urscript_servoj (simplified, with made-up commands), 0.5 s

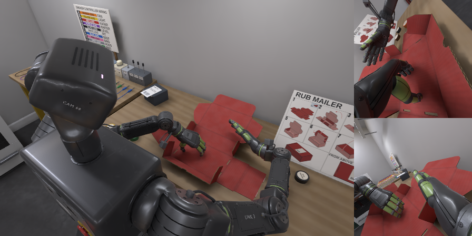R joints 46 27 -43 49 131 -69 -31, 546 -100 100, -41 84 -36, 83 50 23, 29, tips 56 104 74, 27 143 97, 4 154 102, -18 145 97, -40 123 85. L joints 35 26 -49 102 47 -66 -25, 467 37 17, 20 6 -98, -32 95 -1, 68, tips 15 -7 124, 20 -93 125, 4 -87 125, -12 -88 122, -28 -90 109. Torso joints 426. Base. Camera -102 -349 797, 60 49 -64, 59 -80 -6
right: servoj([0.8035, 0.4705, -0.7438, 0.8590, 2.2890, -1.2118, -0.5378])
right: rq_move(177)
right: set_thumb([0.056, 0.104, 0.074])
right: set_index([0.027, 0.143, 0.097])
right: set_middle([0.004, 0.154, 0.102])
right: set_ring([-0.018, 0.145, 0.097])
right: set_little([-0.040, 0.123, 0.085])
left: servoj([0.6054, 0.4510, -0.8551, 1.7736, 0.8184, -1.1449, -0.4315])
left: rq_move(73)
left: set_thumb([0.015, -0.007, 0.124])
left: set_index([0.020, -0.093, 0.125])
left: set_middle([0.004, -0.087, 0.125])
left: set_ring([-0.012, -0.088, 0.122])
left: set_little([-0.028, -0.090, 0.109])
set_torso([0.426])
set_base([0.000, 0.000, 0.0000])

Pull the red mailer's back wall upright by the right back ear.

right: servoj([0.6897, 0.5797, -0.7600, 1.0987, 2.3094, -1.1182, -0.5338])
right: rq_move(176)
right: set_thumb([0.057, 0.104, 0.075])
right: set_index([0.027, 0.143, 0.096])
right: set_middle([0.004, 0.153, 0.102])
right: set_little([-0.040, 0.122, 0.085])
left: servoj([0.6066, 0.4438, -0.8704, 1.7508, 0.7991, -1.1594, -0.4284])
left: rq_move(76)
left: set_index([0.021, -0.090, 0.126])
set_base([0.000, 0.000, 0.0001])
